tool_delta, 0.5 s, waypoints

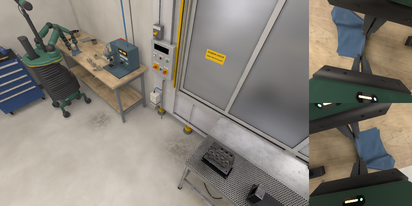R -1449 1306 2547, 29 96 -2, 72 -23 -65, 2. L -1388 1307 2615, 12 97 -20, -72 23 65, 8. Base. Camera 1442, -1 72 69, 100 1 0

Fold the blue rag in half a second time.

R499465506501501499498 L500536506499500500499 B500500500
